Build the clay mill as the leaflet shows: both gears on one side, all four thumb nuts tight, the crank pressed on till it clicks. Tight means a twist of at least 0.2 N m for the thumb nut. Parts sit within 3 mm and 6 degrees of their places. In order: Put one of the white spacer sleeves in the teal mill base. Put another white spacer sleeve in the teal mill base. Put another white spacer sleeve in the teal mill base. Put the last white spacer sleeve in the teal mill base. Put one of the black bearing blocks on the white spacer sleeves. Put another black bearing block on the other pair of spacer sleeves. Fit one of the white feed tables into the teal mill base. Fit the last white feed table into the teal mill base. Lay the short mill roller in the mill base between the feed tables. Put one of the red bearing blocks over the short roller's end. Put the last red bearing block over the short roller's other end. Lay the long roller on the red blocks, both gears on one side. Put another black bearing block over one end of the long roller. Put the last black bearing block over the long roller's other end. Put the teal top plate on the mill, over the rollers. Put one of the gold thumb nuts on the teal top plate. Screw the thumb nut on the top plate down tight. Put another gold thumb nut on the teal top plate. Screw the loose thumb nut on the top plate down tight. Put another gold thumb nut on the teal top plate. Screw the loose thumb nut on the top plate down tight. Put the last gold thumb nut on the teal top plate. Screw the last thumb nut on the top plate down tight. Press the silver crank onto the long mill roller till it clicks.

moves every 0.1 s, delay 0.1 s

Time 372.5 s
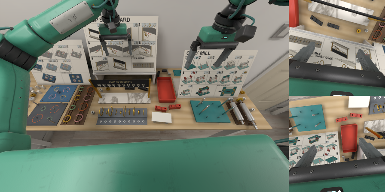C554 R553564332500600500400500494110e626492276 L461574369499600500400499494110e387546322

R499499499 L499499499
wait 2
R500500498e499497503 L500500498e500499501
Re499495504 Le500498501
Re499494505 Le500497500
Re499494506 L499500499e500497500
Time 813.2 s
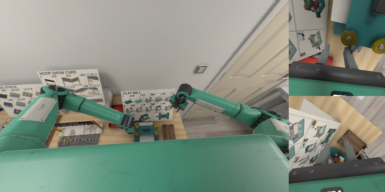C554 R552665335500600500574500433037e631606287 L469692313498598519505520402036e389595315

hold
L500497500
L500486499
L499475499
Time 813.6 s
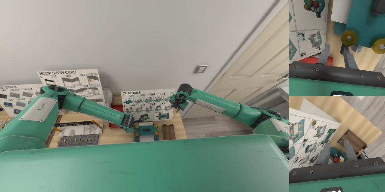C554 R552665335500600500574500433037e631606287 L469691313498598519505519402036e389594315

L499470499
L499473499
L499484499
L499494499
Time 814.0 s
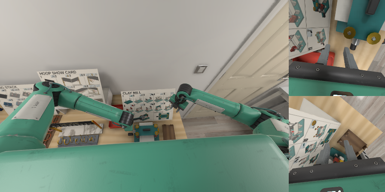C554 R552665335500600500574500433037e631606287 L469680313498598520505520402036e386589316

hold
hold
L503489487500500500524e503495504
L507478475
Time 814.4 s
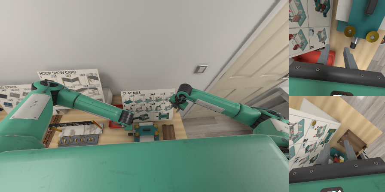C554 R552665335500600500574500433037e632606287 L469678311498598519505519402046e387588316

L510470467
L510468464
L509470467
L506477473
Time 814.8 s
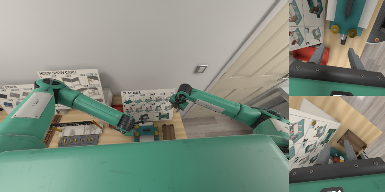C554 R552665335500600500574500433037e631606287 L473666299498598520505520402060e391588319

L503487484
hold
hold
hold
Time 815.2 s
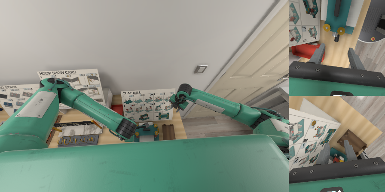C554 R552665335500600500574500433037e631606287 L474662294498598520505520402060e393588320

L495511502497501499486
L490524506494501499500
L485533511492500499500e479500489
L483536512491500499500e481501489
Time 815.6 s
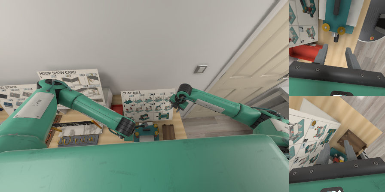C554 R552665335500600500574500433037e631606287 L471670297499599512504512401046e388589317

L484538512491500499500e484504489
L486538510493500499500e489507491
L490535506495500499500e496510493
L495532502e501513495
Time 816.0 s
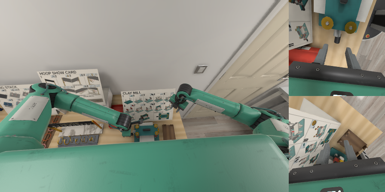C554 R552665335500600500574500433037e632606287 L466685301500600502504502400046e383592313

L499530500
L500530499
L499528499
L499523499
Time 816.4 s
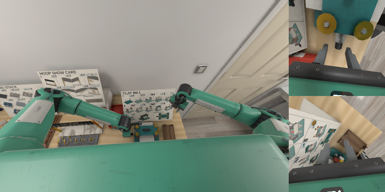C554 R552665335500600500574500433037e631606287 L465698302500600500504500400046e385599311

L500514499
hold
hold
L499498499500500500478
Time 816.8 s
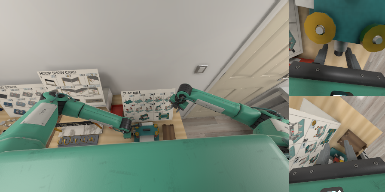C554 R552665335500600500574500433037e631606287 L465703302500600500504500400046e386601310

L499499500
hold
hold
hold
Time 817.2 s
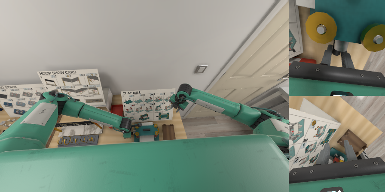C554 R552665335500600500574500433037e631606287 L465703302500600500504500400024e386601310

hold
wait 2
L499499498500500500522
hold
L499499499
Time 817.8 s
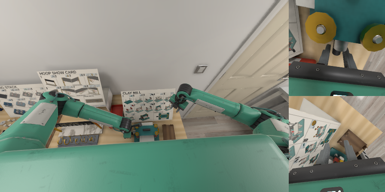C554 R552665335500600500574500433037e631606287 L465703302500600500504500400046e386601310

L499497499
L499484499
L500470499e494481507
L500459500e492474509
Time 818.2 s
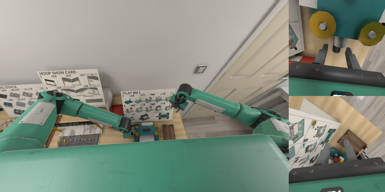C554 R552665335500600500574500433037e632606287 L465697302500600500504500400046e385597311

L499453499e491473507
L502451496499500500500e492475506
L506452493499500500514e498476508
L513455486e507482511
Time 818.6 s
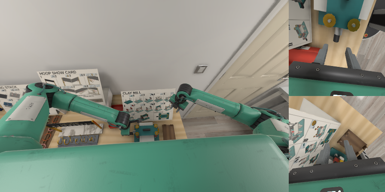C554 R552665335500600500574500433037e632606287 L466677300500600500504500400047e382587314

L519460481e515489513
L520468480e518494513
L516476484
L509487490
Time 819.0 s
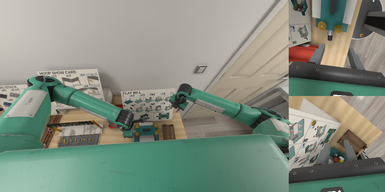C554 R552665335500600500574500433037e631606287 L474663293500600500504500400060e388583319

L502495496
L499499498
hold
hold
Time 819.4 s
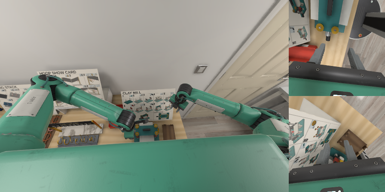C554 R552665335500600500574500433037e632606287 L475662293500600500504500400060e390583319

hold
hold
hold
hold
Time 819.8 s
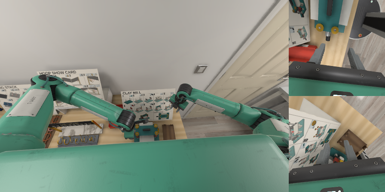C554 R552665335500600500574500433037e631606287 L475662293500600500504500400060e389583319

hold
hold
hold
hold
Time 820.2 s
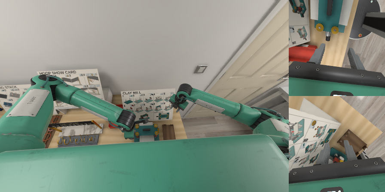C554 R552665335500600500574500433037e631606287 L475662293500600500504500400060e390583319

done
